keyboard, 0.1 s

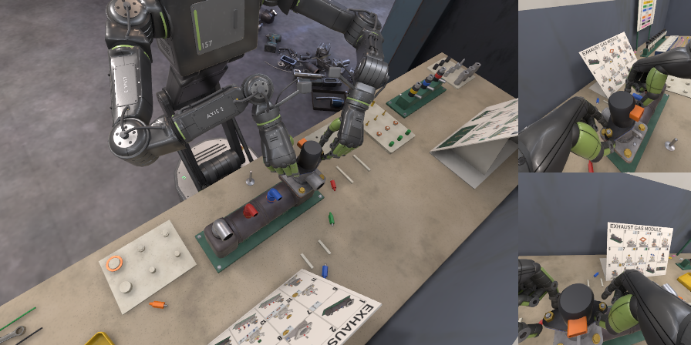R 130 606 396, 44 90 5, 10 0 -99, 14, tips 15 27 124, 15 67 125, 6 44 75, -10 40 66, -22 39 60. L 213 607 454, -43 90 -4, -10 0 99, 14, tips 15 -26 125, 15 -67 126, 6 -43 74, -10 -40 66, -21 -39 60. Base. Camera 821, 5 85 53, 100 -6 0

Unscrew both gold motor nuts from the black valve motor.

R> a1 f2 e1 x5 thumb 0 4 -1 index 1 -3 0 middle 0 0 -1 ring 0 1 -1 L> a1 f1 e2 x2 thumb 0 -1 -1 index 0 2 0
